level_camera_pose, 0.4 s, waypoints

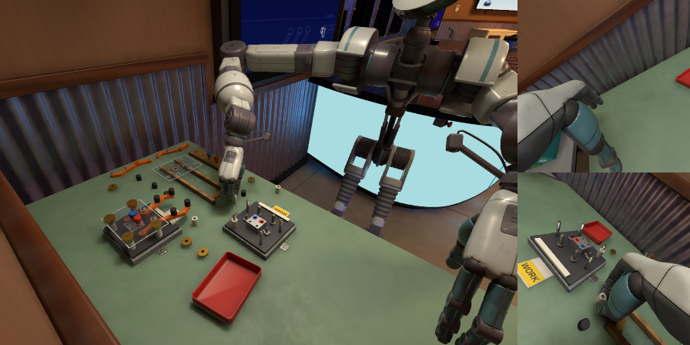R -65 564 684, 1 100 1, -33 1 -95, 3, tips 21 40 153, 24 73 155, 8 55 80. L 311 359 221, -1 100 0, 55 1 84, 119, tips 21 14 152, 30 -130 154, 6 -130 154. Base. Camera 600, 2 56 83, 100 -4 0
R484641421501600501467501405003t500500500i500500500m500500500 L578590305499600500555501584119t500500500i500500500m500500500 B500500500

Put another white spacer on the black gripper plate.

R490626413501600500446501416001t501511497i502489497m500501498 L578590305500600500555500584119 B499500500
